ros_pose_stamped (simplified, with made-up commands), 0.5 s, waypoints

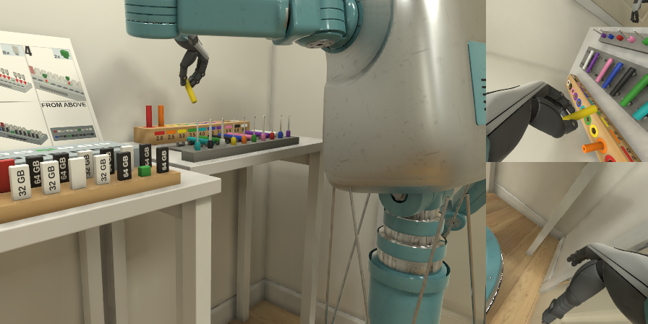R 151 -290 422, 1 0 -100, 100 1 1, 96, tips 15 -12 123, 21 106 124, 4 106 125. L 530 285 976, 45 11 -89, -28 96 -3, 11, tips 15 -34 124, 24 -60 125, 6 -60 125. Base. Camera -417 802 962, 78 -59 -19, -60 -80 2
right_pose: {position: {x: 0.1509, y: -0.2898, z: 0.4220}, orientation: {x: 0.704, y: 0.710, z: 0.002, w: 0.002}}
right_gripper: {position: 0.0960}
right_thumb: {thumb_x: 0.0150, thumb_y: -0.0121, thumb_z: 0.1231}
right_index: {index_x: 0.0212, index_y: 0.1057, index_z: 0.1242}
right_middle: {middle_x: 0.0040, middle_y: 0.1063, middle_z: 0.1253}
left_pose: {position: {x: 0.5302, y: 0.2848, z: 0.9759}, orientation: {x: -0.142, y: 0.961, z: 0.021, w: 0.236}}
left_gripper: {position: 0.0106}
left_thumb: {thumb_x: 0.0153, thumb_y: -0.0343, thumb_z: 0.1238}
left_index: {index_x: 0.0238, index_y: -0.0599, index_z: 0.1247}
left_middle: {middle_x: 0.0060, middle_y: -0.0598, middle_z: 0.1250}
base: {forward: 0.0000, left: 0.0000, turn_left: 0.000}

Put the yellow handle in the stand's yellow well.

right_pose: {position: {x: 0.1507, y: -0.2898, z: 0.4220}, orientation: {x: 0.704, y: 0.710, z: 0.002, w: 0.002}}
right_thumb: {thumb_x: 0.0150, thumb_y: -0.0120, thumb_z: 0.1231}
right_index: {index_x: 0.0212, index_y: 0.1056, index_z: 0.1243}
left_pose: {position: {x: 0.5988, y: 0.2890, z: 0.9443}, orientation: {x: -0.154, y: 0.897, z: 0.067, w: 0.409}}
left_gripper: {position: 0.0000}
left_thumb: {thumb_x: 0.0159, thumb_y: -0.0432, thumb_z: 0.1212}
left_index: {index_x: 0.0229, index_y: -0.0572, index_z: 0.1234}
left_middle: {middle_x: 0.0066, middle_y: -0.0553, middle_z: 0.1230}
